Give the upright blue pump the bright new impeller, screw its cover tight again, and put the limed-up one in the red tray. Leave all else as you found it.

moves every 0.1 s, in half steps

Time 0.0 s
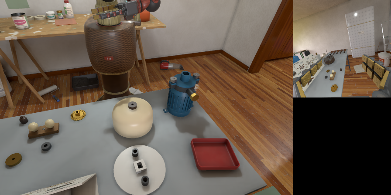C540 R451549443413512452454519587132e468460527

R497498503
B503501500
B510505500
B520510500
B529515500
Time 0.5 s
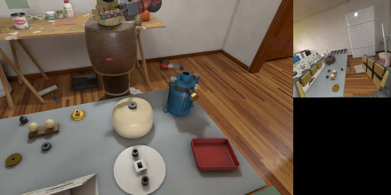C540 R454549439413512452454519587132e470460523

B535518500
B539520500
B540520500
R494494505 B537519500
B532516500
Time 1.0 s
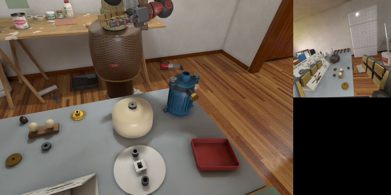C540 R465550419413512452454518587132e480460504

R496494507 B524512500
B514507500
hold
hold
hold
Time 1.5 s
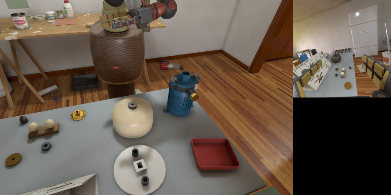C540 R467549415413512452454519587132e483460498

hold
hold
R514504496491500489460
R528510498478502475460
R547516495460506453460
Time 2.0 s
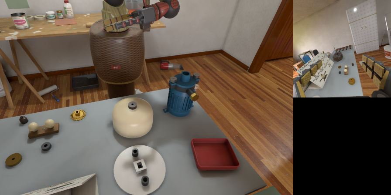C540 R471551414414517451458532585131e484460498

R560522489445514433500
R565526486436522420460
R560526487437530419460
R555522489438538419460
R553520491440544420460
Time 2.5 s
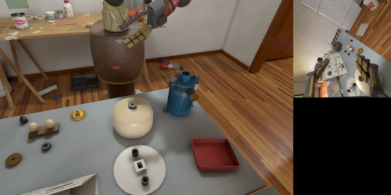C540 R488558410424546454519583552090e483461501

R550520492444552423460
R548518491447558424460
R547518491451564427466
R546518493454568430500
R546518493459572434500
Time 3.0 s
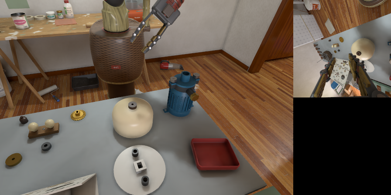C540 R501564407440572465579559486044e482462501

R546516493461578434500
R546516493466582438500
R546516493470586441500
R548516493475590445500
R548516493478594448500
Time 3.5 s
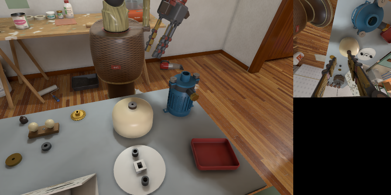C540 R513569405462590480558506418042e481464497

R550518492483596451500
R553518491489598453500
R557520490494598457500
R560520489497598460500
R559522490501588467500
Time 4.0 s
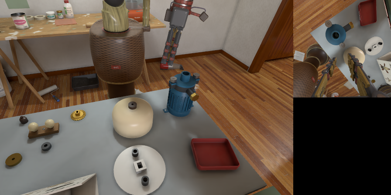C540 R529575401489599494473491404042e483467489

R554520493506572473500
R541514495506550481500
R526508497503530488500
R512502501502514494500
hold
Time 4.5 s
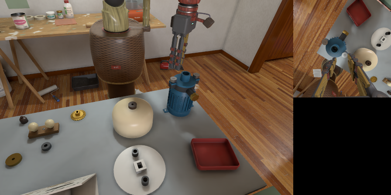C540 R537578400500600500443500418042e485470484

hold
hold
R498498501
hold
hold
hold
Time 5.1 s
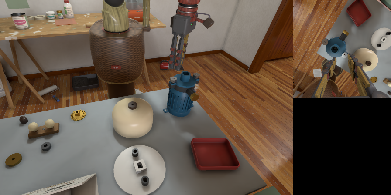C540 R537578400500600500443500418042e485470483

R497496503
hold
R497496503
R494494505
hold
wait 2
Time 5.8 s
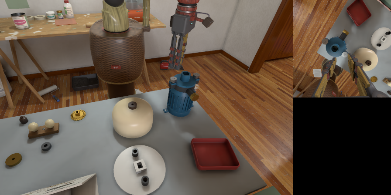C540 R536578400500600500443500418042e485470484

R498498501500502500494
R490508491
R482524482
R483552487500502500500
R491572495498504499500
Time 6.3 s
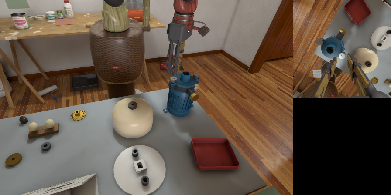C540 R534586397500600501442500419036e486473481

R497564503498504499500
R499538504
R499514504
hold
hold
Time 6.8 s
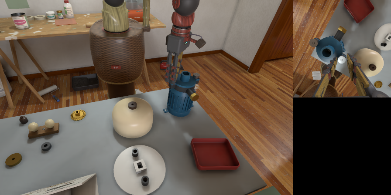C540 R534594398500600500440500420036e487476478

R498496501500500500477
hold
hold
hold
hold
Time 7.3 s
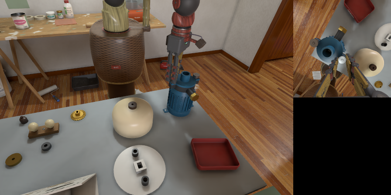C540 R534594398500600500440500420027e487476478

hold
hold
hold
hold
hold
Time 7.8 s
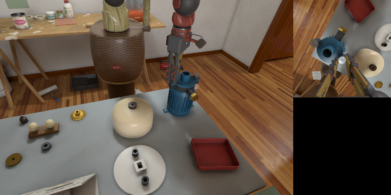C540 R535594398500600500441500420025e487476478

R496496501500472500500
R496496501500442500500
R494496500498408499500
R494496500498386499500
R494496500498376499500
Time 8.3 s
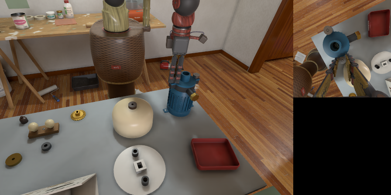C540 R535594398500600500505500400025e487476478

R494496500500374500500
R496496501498374499500
R496496501498372499500
R496496501498372499500
R496496501501372498500
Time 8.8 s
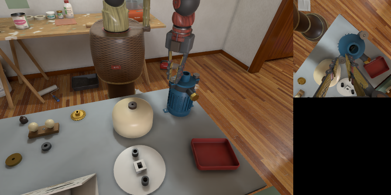C540 R535594398500600500592500461025e487475478

R496496501501374498500
R496496501499374498500
R496496501499372498500
R496496501499372498500
R495496503500372500500
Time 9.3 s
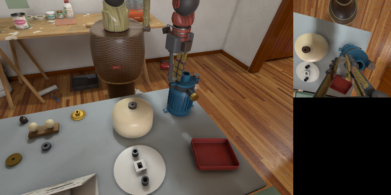C540 R535594397500600500575500566025e487474477

R495496503500372500500
R495496503500374500500
R495496503500374500500
R495496503500372500500
R495496503500372500500
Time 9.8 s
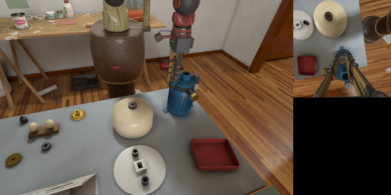C540 R535594397500600500474500596025e488473477

R495496503500372500500
R495496503499374498500
R493496502499374498500
R493496502498376499500
R493496502498388499500
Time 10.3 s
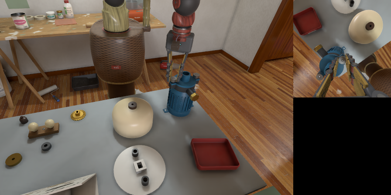C540 R535594397500600500402500521025e488472477

R493496502500408500500
R493496502500446500500
R493496502500478500500
Re490554518
Re489556517
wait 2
R498496501
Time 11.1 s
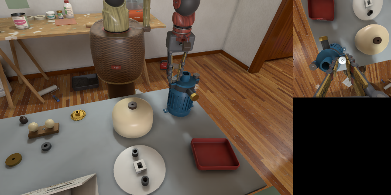C540 R535594397500600500401500488025e488472476

hold
hold
hold
R499496502
hold
hold
